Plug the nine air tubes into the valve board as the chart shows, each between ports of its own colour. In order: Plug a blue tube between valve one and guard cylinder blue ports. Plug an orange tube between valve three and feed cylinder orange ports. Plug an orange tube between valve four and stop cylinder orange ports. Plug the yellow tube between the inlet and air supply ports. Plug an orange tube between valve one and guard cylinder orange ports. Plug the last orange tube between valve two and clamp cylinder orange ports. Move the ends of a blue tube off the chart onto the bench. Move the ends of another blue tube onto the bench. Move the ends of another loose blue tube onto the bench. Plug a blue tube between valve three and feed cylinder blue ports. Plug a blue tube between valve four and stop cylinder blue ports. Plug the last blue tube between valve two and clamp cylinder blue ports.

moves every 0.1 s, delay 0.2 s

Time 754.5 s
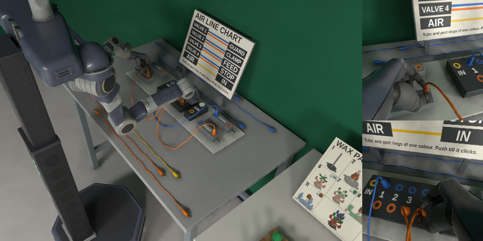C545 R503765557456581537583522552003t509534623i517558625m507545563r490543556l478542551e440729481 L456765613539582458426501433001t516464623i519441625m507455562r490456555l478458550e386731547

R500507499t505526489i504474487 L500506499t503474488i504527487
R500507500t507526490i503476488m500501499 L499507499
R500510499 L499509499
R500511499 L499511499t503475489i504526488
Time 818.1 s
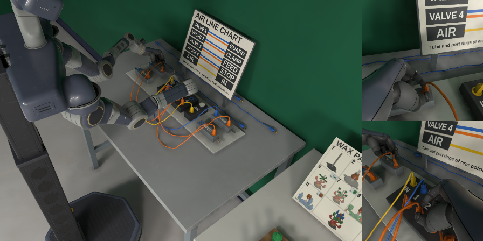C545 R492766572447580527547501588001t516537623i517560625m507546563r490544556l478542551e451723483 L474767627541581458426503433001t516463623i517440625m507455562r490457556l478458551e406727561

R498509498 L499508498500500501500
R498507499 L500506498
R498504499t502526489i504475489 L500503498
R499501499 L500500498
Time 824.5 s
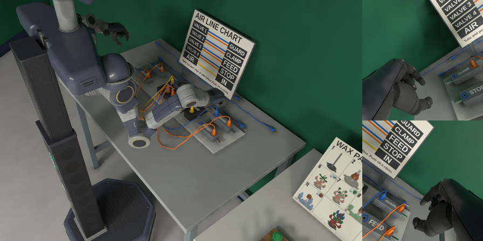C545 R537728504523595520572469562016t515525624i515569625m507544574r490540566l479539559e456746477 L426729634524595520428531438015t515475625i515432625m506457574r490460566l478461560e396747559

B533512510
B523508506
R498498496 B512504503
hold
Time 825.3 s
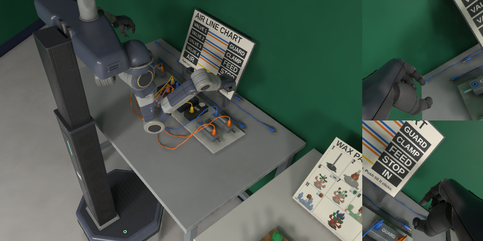C545 R547728524523595521570469564016t515525624i515569625m507544574r490540566l479539559e470746498 L432728650523595521430532436015t515475625i515432625m506457574r490460566l478461560e406747577

hold
hold
hold
hold
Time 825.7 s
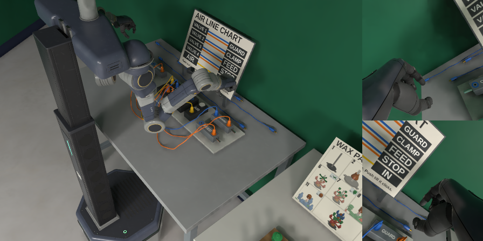C545 R548728526522595521570469564016t515525624i515569625m507544574r490540566l479539559e470746498 L433729651523595521430531436015t515475625i515432625m506457574r490460566l478461560e406747577

hold
R500503500 L500503500e500503500
R500510500e500510500 L500510500e500510500
R499517499e500517500 L499517499e500517500
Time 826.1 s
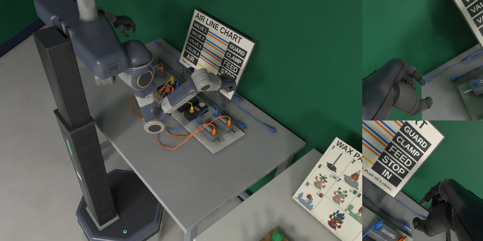C545 R548729525523595521570469564016t515525624i515569625m507544574r490540566l479539559e470746498 L433729651523595521430531436015t515475625i515432625m506457574r490460566l478461560e406747577

R499521499e499521500 L499521499e500521499
R499520499e500521500 L499520499e500521500
R499515499e503517502 L499515499e502517503
R499506499e503509502 Le502509503
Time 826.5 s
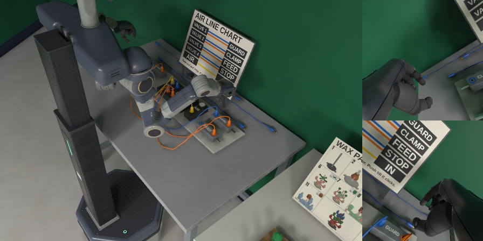C545 R548738525523595521570469564016t515525624i515569625m507544574r490540566l479539559e470754498 L432738651523595521430531436015t515475625i515432625m506457574r490460566l478461560e406755577

hold
hold
hold
hold
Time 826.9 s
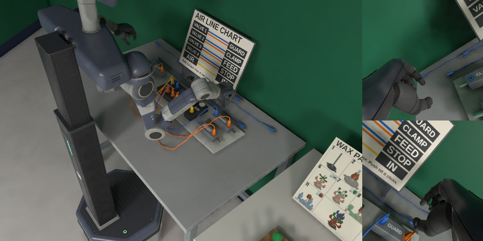C545 R548739525523595521570469564016t515525624i515569625m507544574r490540566l479539559e471757499 L432739651523595521430531436015t515475625i515432625m506457574r490460566l478461560e406758578

hold
Lt500503500i499495501
L500500499t500514502i499484502
Lt500527501i500473501
Lt500531498i500472498
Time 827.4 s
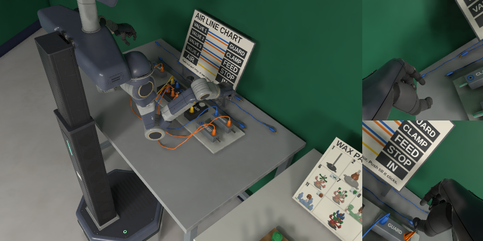C545 R548739525523595521570469564016t515525624i515569625m507544574r490540566l479539559e470757498 L433739651523595521430531436022t515478625i515426626m506457574r490460566l478461560e406758578

Lt500525496i501479496
hold
hold
hold
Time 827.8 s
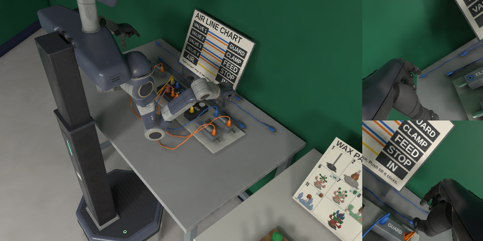C545 R548739525523595521570469564016t515525624i515569625m507544574r490540566l479539559e470757498 L433739650523595521430531436069t515510623i515396624m506457574r490460566l478461560e406758577

Li500499500
hold
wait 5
R499501492499501498500i500499500 L495501504502501500500t501489502i500510502
R498503482499502496500t501507499i501493499r500500499l500500499 L490502509504501500500t501484501i500517500
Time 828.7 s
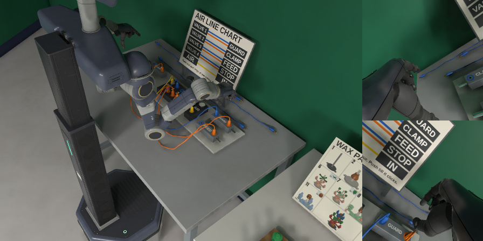C545 R548739525523595521570469564016t515525624i515569625m507544574r490540566l479539559e470757498 L433739650523595521430531436072t515512623i515394624m506457574r490460566l478461560e406758577

R497506468498502493500t500503500i500497500r499500500l500499500 L484504516507502499500t500483497i500516497
R497508458497503490500t501508498i501492498r500500499l500500499 L478505522510504499500t500487491i500512490
R499509457497504490500t499498500i499501500r500500501l500500501 L475506526511504499500t500487484i500512484
R504510463497504492500t499498501 L475506528512504499500t501491486i501511486
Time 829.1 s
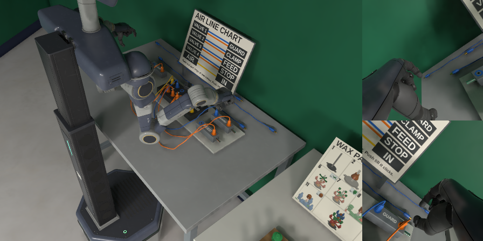C545 R547742512533593516569464563010t516529624i516564625m507544574r490540566l479539559e462759491 L426741658525592529428538442043t515493621i515414621m506457574r490460566l478461560e406758579

R516510481499502499500 L478507528511504499500t501488491i501510492
R527511501502500506500 L484508528510503500500t501489496i502510498
R537511518504499511500r500500499 L498508528507500504500t501491499i501505500
R542511528504499515500 L511507526504498507500t500498499i500504500
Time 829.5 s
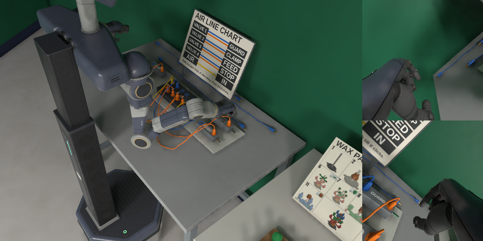C545 R553746504535592515570463561012t515527625i515565625m507544574r490540567l479539560e463758492 L417744671529586542426548453022t517479607i517428608m506457574r490460566l478461560e407756584

R542509531504499516500 L522507525503497508500t500501500
R542509530505499516500 L528507524502496509500t500501500
R542509530505498516500 L530506524501496510500t500499500
R542510530505498516500e545470518 L530506524500496510500t500498499i501504499m500500499r500500499l501500499
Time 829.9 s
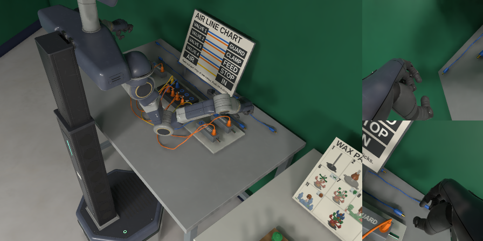C545 R570751515515597521575475561012t515527625i515565625m507544574r490540566l479539560e481753501 L424748682519586547423542453018t517477606i517431608m506457574r490460566l478461560e409755587

R542510530505499515500e542467514 L530507524500496509500t500498500i500501500m501500500r500501500l501500500
R540510529505499514500 L530507523501496509500t500497499i500503499r500500499
R535509526505499513500 L527505521501496508500t500499501i499499501r500500501
R529508523505500511500 L523504518501496507500
